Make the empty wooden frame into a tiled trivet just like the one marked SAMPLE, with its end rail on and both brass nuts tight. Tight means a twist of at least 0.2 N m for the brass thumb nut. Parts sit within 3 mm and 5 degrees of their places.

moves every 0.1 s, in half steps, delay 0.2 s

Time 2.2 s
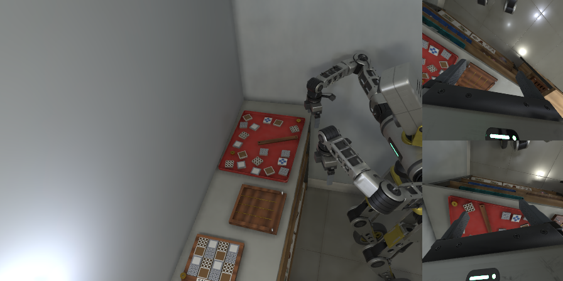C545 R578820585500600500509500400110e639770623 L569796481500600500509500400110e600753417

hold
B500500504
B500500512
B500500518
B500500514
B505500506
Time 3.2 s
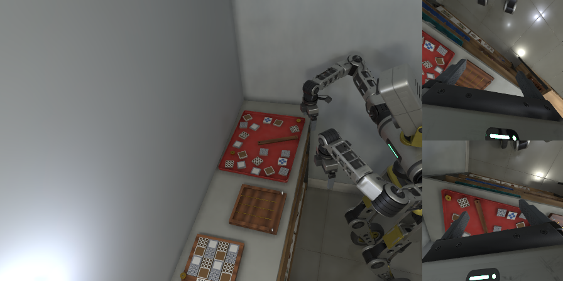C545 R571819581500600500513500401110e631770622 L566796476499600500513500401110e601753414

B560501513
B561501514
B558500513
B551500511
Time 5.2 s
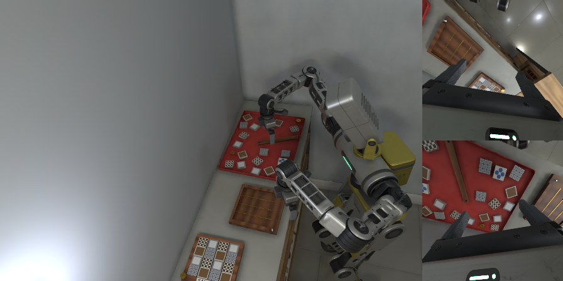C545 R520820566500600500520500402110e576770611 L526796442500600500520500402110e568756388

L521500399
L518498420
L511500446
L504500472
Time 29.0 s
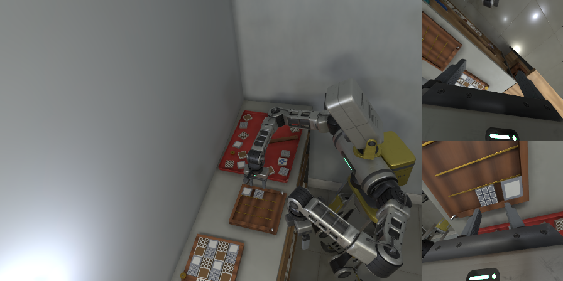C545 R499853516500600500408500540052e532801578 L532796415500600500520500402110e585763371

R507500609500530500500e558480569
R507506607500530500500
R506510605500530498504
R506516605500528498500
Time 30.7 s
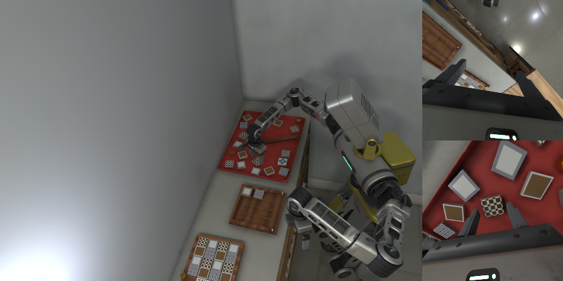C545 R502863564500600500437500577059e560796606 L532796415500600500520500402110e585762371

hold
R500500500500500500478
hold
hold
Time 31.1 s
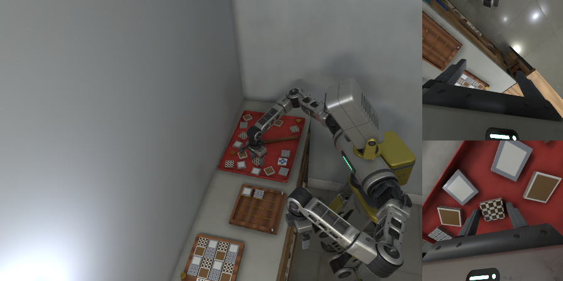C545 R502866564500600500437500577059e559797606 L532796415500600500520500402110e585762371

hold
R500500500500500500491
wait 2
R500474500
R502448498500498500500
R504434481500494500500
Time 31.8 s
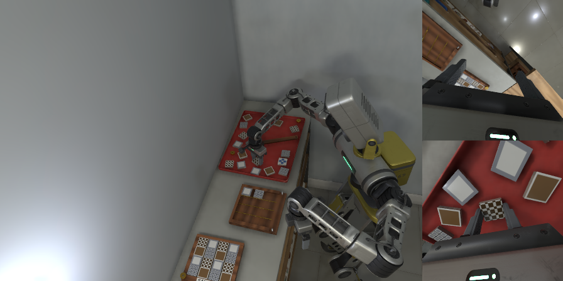C545 R502866564500600500437500577044e559797606 L532796415500600500520500402110e585762371

R508440461500490500500
R510458434500484500500
R513480417500480500500
R516492404500476500500e449506464
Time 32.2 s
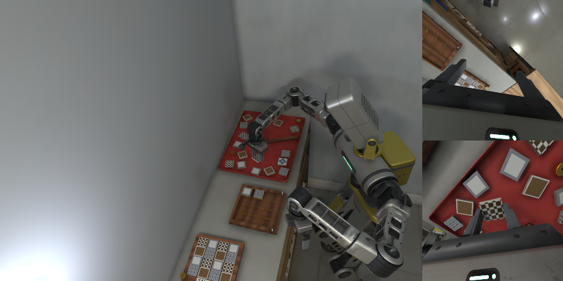C545 R503853559500600500433500574044e559795606 L532796415500600500520500402110e585762371

R517496400500474500500
R519498398500474500500
R519504398500474498500
R517508398500476498500
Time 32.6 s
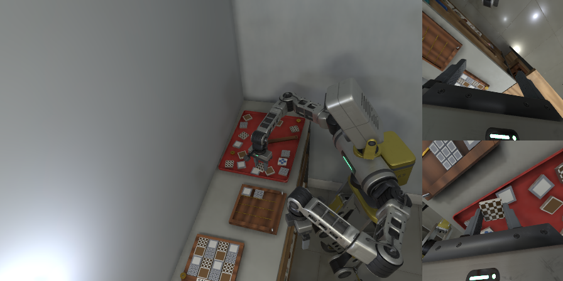C545 R506851541499600500422499563044e549796599 L532796415500600500520500402110e585762371

R517512400500476500500
R518514402498476500500
R517514408498476500500
R513510428498482500500
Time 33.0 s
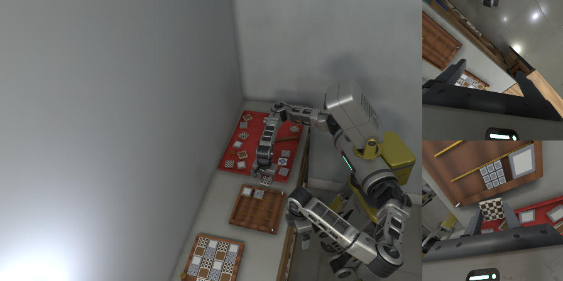C545 R511853517500600501411500545044e537800586 L532796415500600500520500402110e585762371

R510508451500488500500
R505504476500494500500
hold
hold
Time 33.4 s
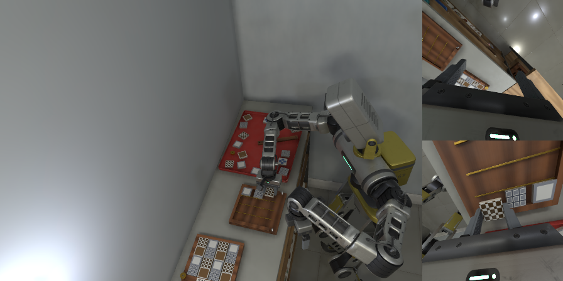C545 R513855503500600500406500534044e530803574 L532796415500600500520500402110e585762371

hold
hold
R498518498493500504500
R498536498485500505500
R500534500
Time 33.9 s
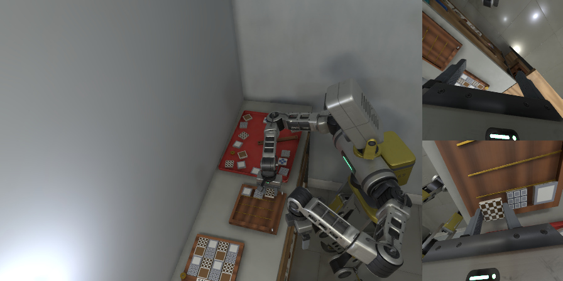C545 R513855503500600500406500534044e530804573 L532796415500600500520500402110e585762371

R498522500494500501500
R489510504
R482504510500500500500
R484502510508500498500
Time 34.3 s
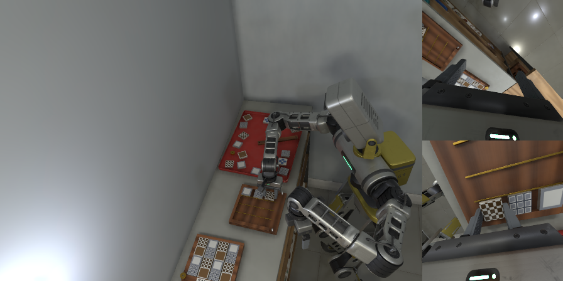C545 R513862503498600493406500534044e533807576 L532796415500600500520500402110e585762371

R491504504515500495510e485492477
R497504503513500495505e485488479
hold
hold
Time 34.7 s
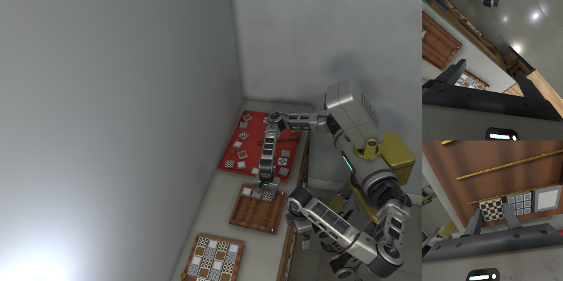C545 R510863504499600498406500534044e531806574 L532796415500600500520500402110e585762371

hold
hold
R500474502
R502448508
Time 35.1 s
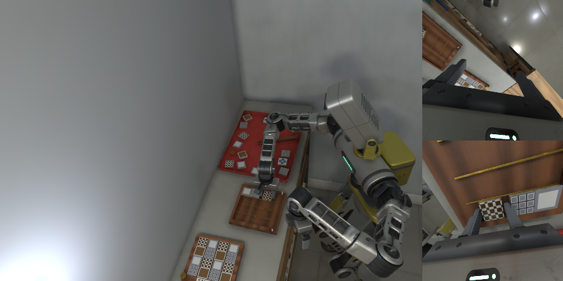C545 R510863504500600500406500534049e531805573 L532796415500600500520500402110e585762371

R506448529
R512464555500502500500
R518480584500504500500
R522490602500506500500
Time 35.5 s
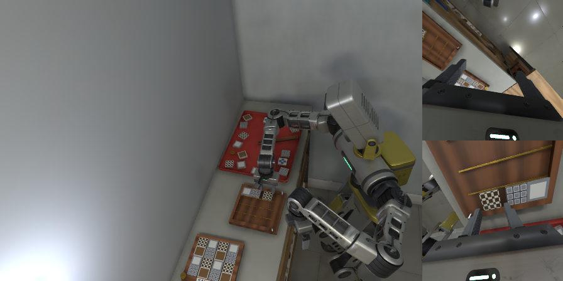C545 R511854509500600500406500534049e531802576 L532796415500600500520500402110e585762371

R526496609
R526498609502504500503
R524498611502504500500
R524496611500504500500
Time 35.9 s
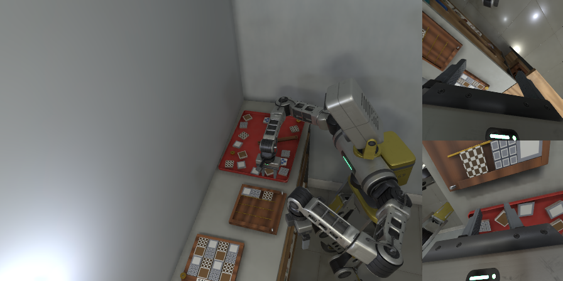C545 R515852530500600500407500537049e543798594 L532796415500600500520500402110e585762371

R526496611500506500500
R526500611
R524500609502504498500
R524502609500506498500
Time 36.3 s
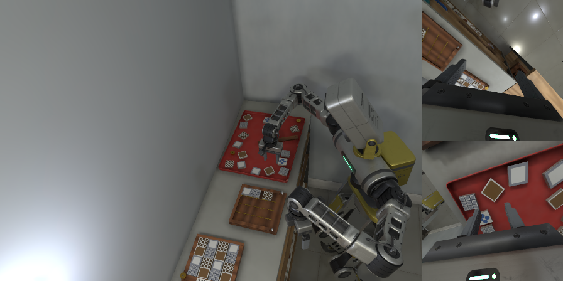C545 R521851554499600500409500540052e564793609 L532796415500600500520500402110e585762371

R524502611500506500500
R526504611500504500500
R524504611502504500500e577476508
R524506611502506500503
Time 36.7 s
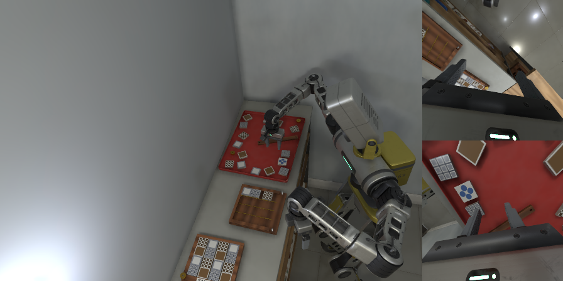C545 R526852577500600499410500544052e584785615 L532796415500600500520500402110e585763371

R524508609
R526508611500504500500
R524508609500504500500
R524508609500506500500e526494496
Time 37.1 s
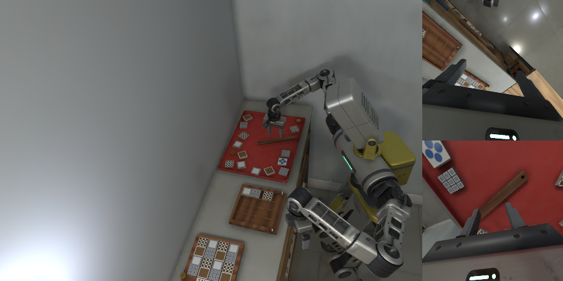C545 R531853601500600500411500546055e598780616 L532796415500600500520500402110e585762371

R524510609e518502498
R525508605502504500500e512504499
R520506582502504500500
R512504555
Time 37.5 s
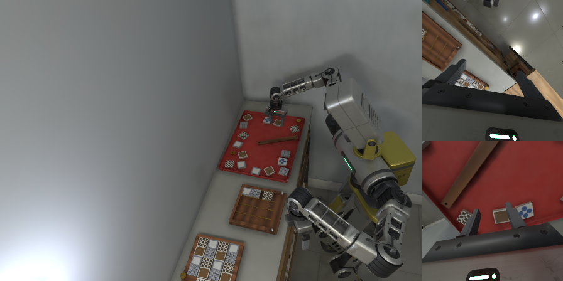C545 R536855624500600499413500549055e604779615 L532796415500600500520500402110e585763371

R504502528
hold
hold
hold
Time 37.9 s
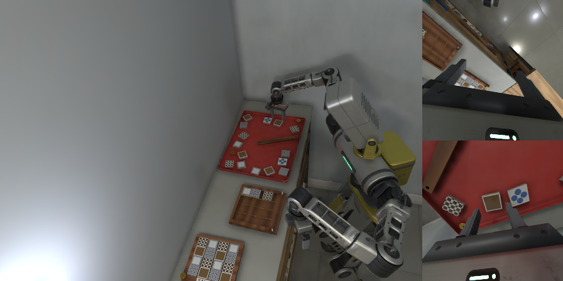C545 R538856634500600500414500551055e605779615 L532796415500600500520500402110e585762371

R500524498500502500500
R502548498
R502554500
R500542500
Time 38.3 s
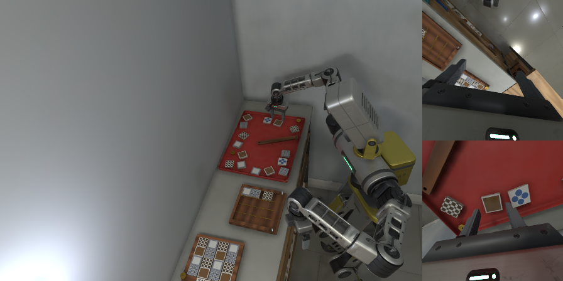C545 R539859634500600500414500551055e604779615 L532796415500600500520500402110e585762371

R500524500
hold
hold
R500498500500500500482
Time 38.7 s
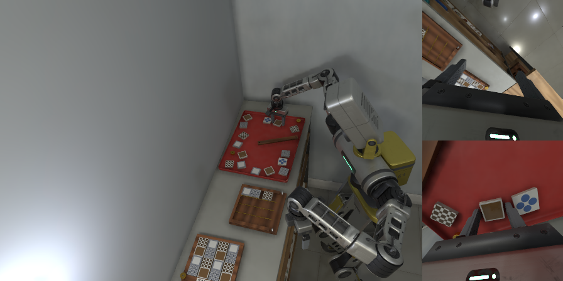C545 R539867634500600500414500551055e601780616 L532796415500600500520500402110e585762371

hold
R500500500
hold
R500500500500500500491
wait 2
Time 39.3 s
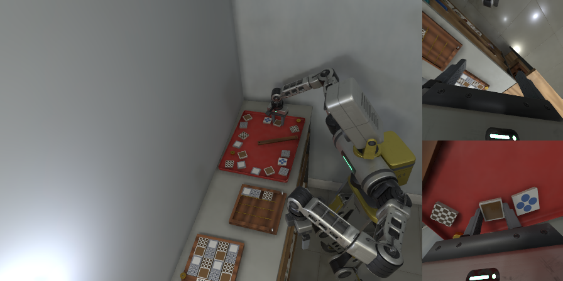C545 R539866634500600500414500551044e601780616 L532796415500600500520500402110e585762371

R500472500
R499446496
R499436478e528494496
R494442454500498500500
R491462428500496500500
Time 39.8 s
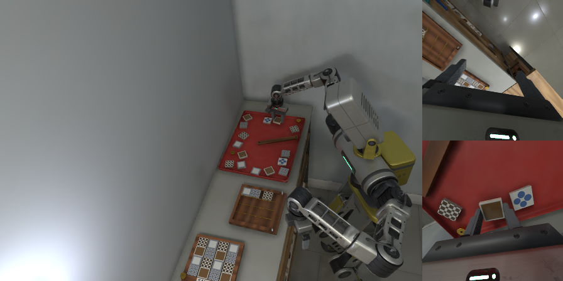C545 R539859633500600500414500551044e603779615 L532796415500600500520500402110e585762371

R490484408500496500500
R490494398500496500500
R487496394498496500500
R487496392498496498500e478510505
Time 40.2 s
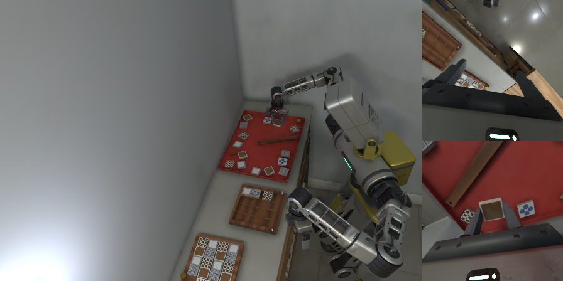C545 R537852620500600501413500550044e606778615 L532796415500600500520500402110e585763371

R487498392498496498500e471518506
R487498392500494500500
R489498392500494500500
R489498392
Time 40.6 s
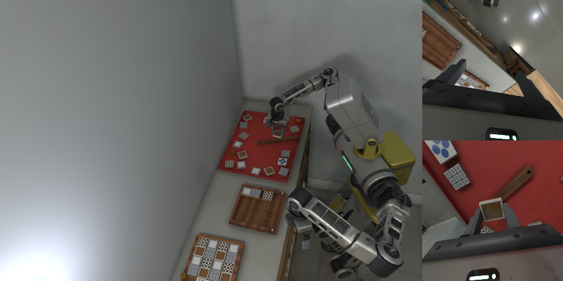C545 R534852594500600500412500547044e602779615 L532796415500600500520500402110e585762371

R487500392498496500500
R487502392498494500500
R487502392
R489502394500496500500
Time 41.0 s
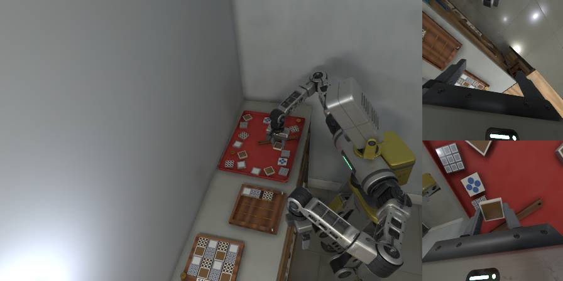C545 R532851571500600500410500543044e589783616 L532796415500600500520500402110e585762371

R489504394500496500500
R487504392500496500500
R487506392498496500500
R487506392498494500500e400532434
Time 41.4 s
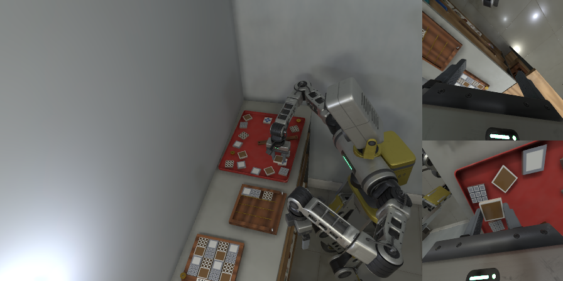C545 R529852549500600500409500541044e569791611 L532796415500600500520500402110e585762371

R487506392
R487506394500496500500
R489508394500496500500
R489508394500494500500
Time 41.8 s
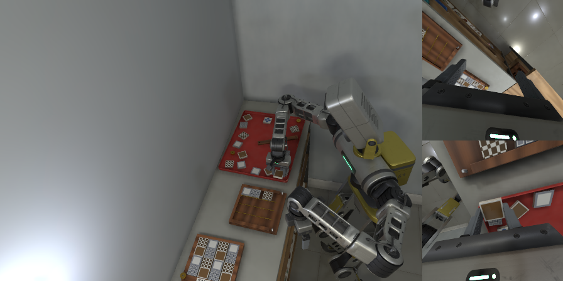C545 R526853526500600500407500538044e548799598 L532796415500600500520500402110e585762371

R489506400
R491504422498496500500
R495504448
R496502474
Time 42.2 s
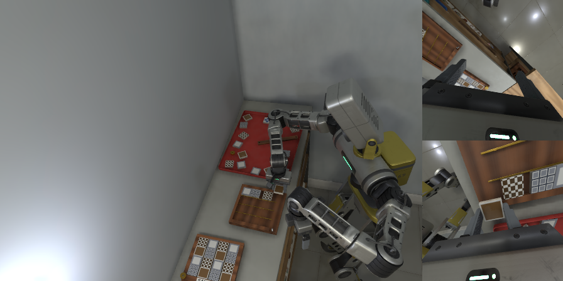C545 R524855504501600500406501535044e533804578 L532796415500600500520500402110e585762371

hold
R500500500
hold
hold
hold
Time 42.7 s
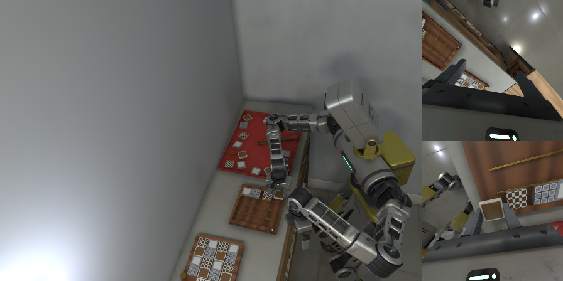C545 R524855499500600500406501534044e530805571 L532796415500600500520500402110e585762371

R500518498493500504500
R500536498485500505500
R500536500489500504500
R498522502
R491510504
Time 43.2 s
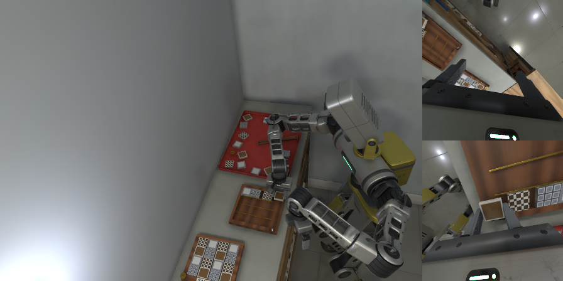C545 R524859499498600494406500534044e532807574 L532796415500600500520500402110e585762371

R484504510
R484504510507500496500
R489504506515500495510
R495504503514500497505
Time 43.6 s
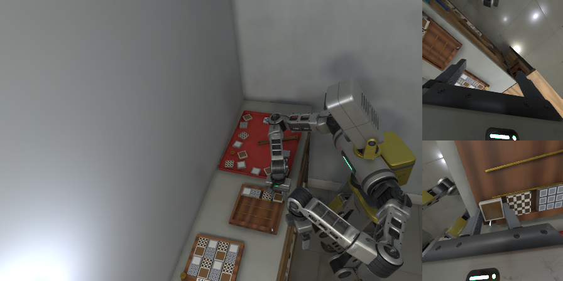C545 R522862500498600492406500534044e533809576 L532796415500600500520500402110e585762371

hold
hold
hold
hold
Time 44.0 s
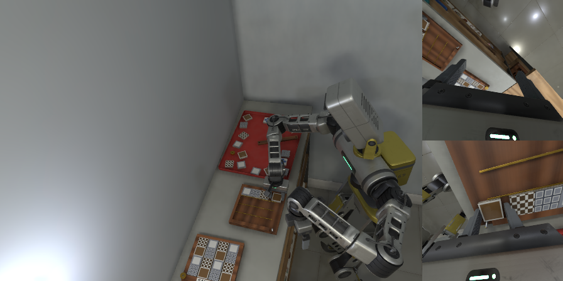C545 R520863501500600500406500534049e531808572 L532796415500600500520500402110e585762371

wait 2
R502498500503500505500
R502496500505500513500
R502492498507500521500
R503490497507500523500
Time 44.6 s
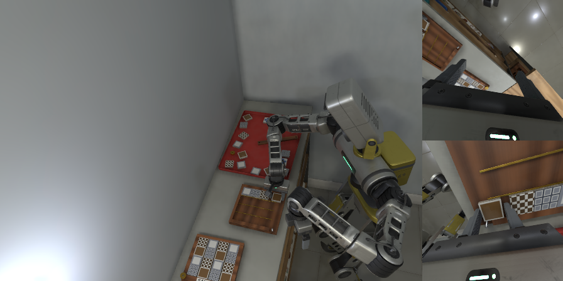C545 R520863501497600501406497534049e531808572 L532796415500600500520500402110e585762371

R503492497506500519500
R500496498505500513500
R491498504504500507500
R483500506
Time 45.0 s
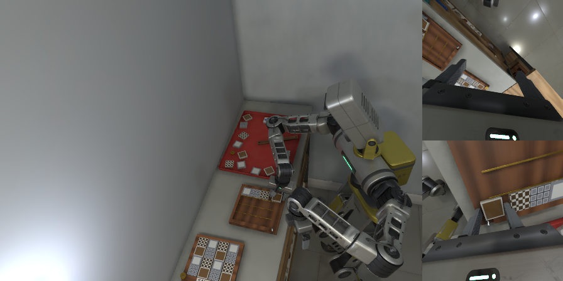C545 R521861500482598506407481533049e530807569 L532796415500600500520500402110e585762371

R479500509
R479500509
R487500505
hold
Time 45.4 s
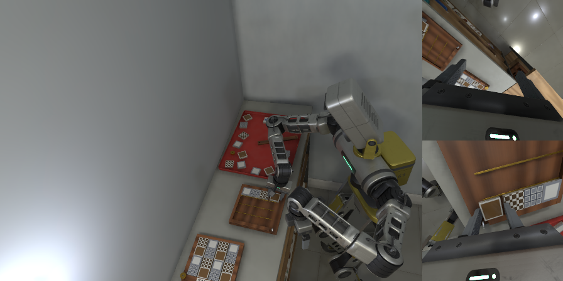C545 R517861501480598507408479533049e529807570 L532796415500600500520500402110e585762371

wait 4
R502500500
hold
hold
hold
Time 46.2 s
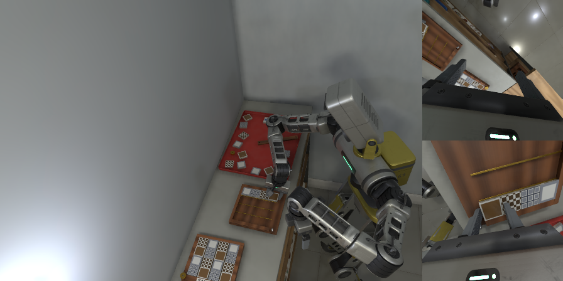C545 R516861502480598507408479533049e530807570 L532796415500600500520500402110e585762371

R502482500496500491500
R506464501494500481500
R508460517494504481500
R508468539495510485500
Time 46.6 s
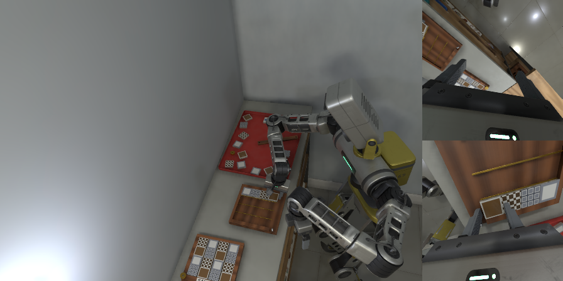C545 R517858502485599505407484533049e530806571 L532796415500600500520500402110e585762371

R511480569496518491500e534480570
R516490591497522495503e549476584
R519496604500526498500e565480592
R517496609500526498500
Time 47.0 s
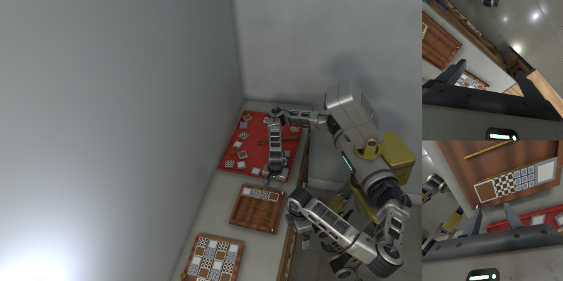C545 R519853512494600502410494542050e533802580 L532796415500600500520500402110e585762371

R517496609500526498500
R517496609500526498500
R521498608500526498500
R525498607500526498503
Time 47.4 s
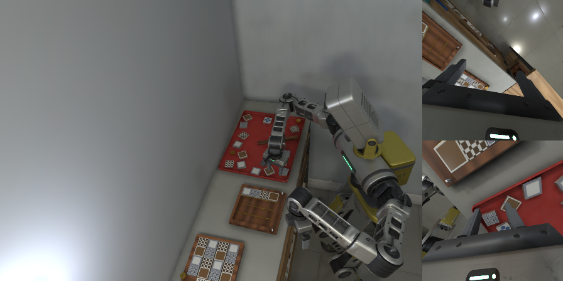C545 R523852535496600502419495559052e549798599 L532796415500600500520500402110e585762371

R529500606500528498500
R533502605500528498500
R537502603500526498500
R540502602500526498500e608462516
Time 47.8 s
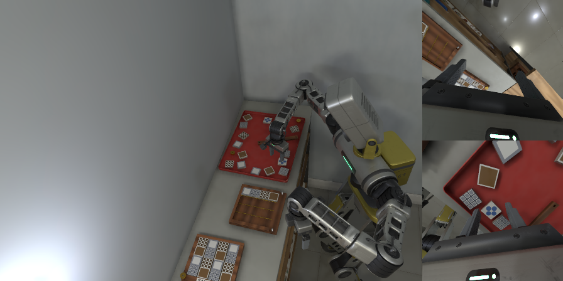C545 R528851558498600502433497574055e572790612 L532796415500600500520500402110e585762371

R544504601500528500500
R548506598500528500503
R554508597500526498500
R555508594500526498500
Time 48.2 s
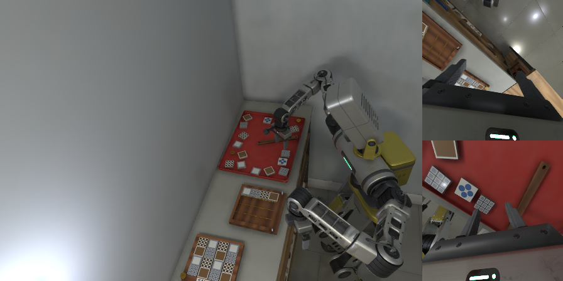C545 R537852580498600502449498586056e595781616 L532796415500600500520500402110e585763371

R555508594500526498500e578478481
R557508592500526500500
R557510592498526500500
R554510587498524498500
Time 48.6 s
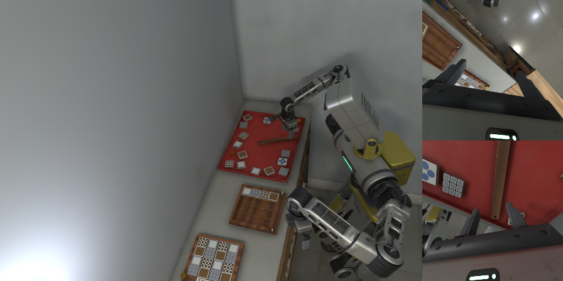C545 R549854600500600501466499594058e614774613 L532796415500600500520500402110e585762371

R542506569500518498500
R529504547500512500500
R513502524500508500500e513502495
R504500507e506504499
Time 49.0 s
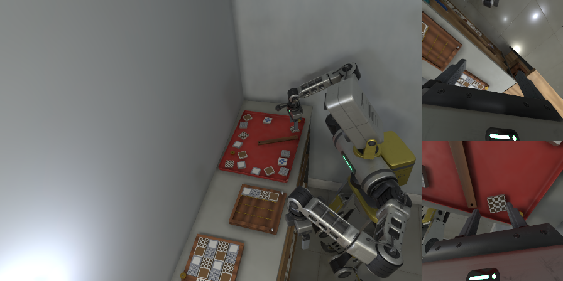C545 R559856616500600500481500598058e624771609 L532796415500600500520500402110e585762371

Re502506502
hold
hold
R500524500
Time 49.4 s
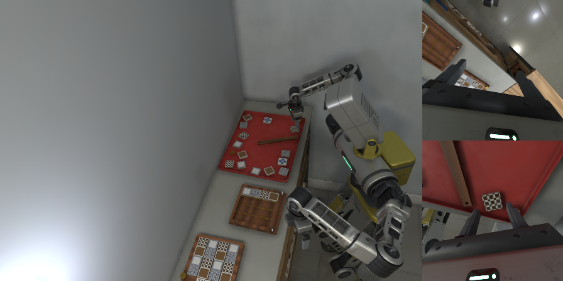C545 R560856618500600500483500599058e626772608 L532796415500600500520500402110e585762371

R498548498
R498552500
R500542500
R502524500
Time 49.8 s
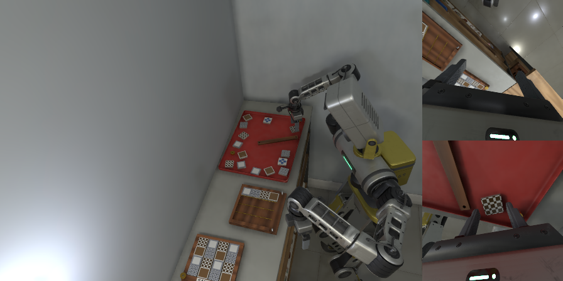C545 R560862618500600500483500599058e624773609 L532796415500600500520500402110e585762371

hold
hold
R500498500500500500479
hold
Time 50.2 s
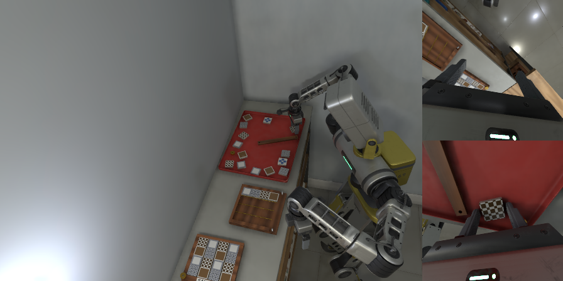C545 R560867618500600500483500599058e621774610 L532796415500600500520500402110e585762371

R500500500
hold
hold
R500500500500500500491
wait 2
R500472500
R497444497500498500500
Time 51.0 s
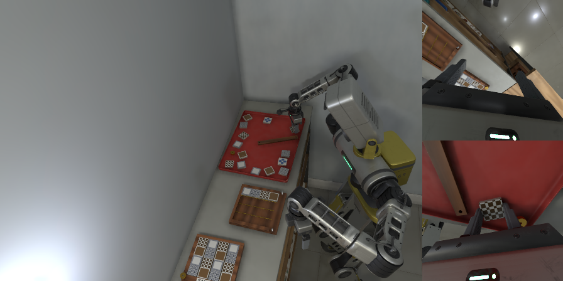C545 R560866618500600500483500599044e621774610 L532796415500600500520500402110e585762371

R488434480500494500500e516490490
R475444458500490500500e503498497
R457464436500484500500
R448484419500478500500
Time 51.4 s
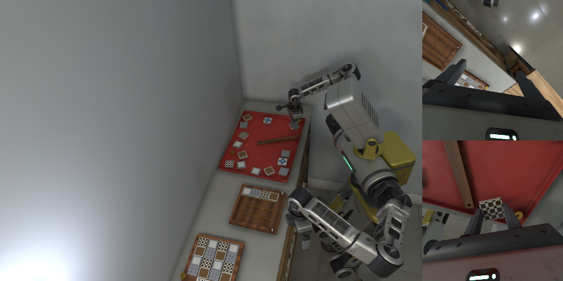C545 R558856615500600500480500598044e624772609 L532796415500600500520500402110e585762371

R442496410500476500500
R439498409500476500500
R439496407500476500500
R441496406500476500500
